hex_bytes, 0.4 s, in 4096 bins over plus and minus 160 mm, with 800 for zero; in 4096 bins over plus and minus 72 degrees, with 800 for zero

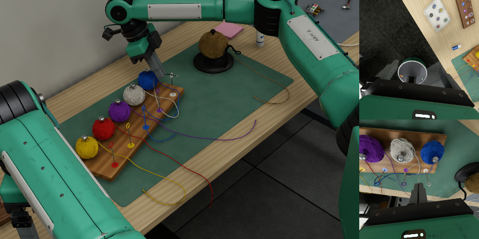R -98 847 1164, 38 92 -10, 24 0 97, 1. L -247 653 534, 0 100 0, 1 0 100, 110. Camera 1763, -4 66 75, 100 5 0

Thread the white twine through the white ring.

7D27EB816800800800F90800800800800800800000
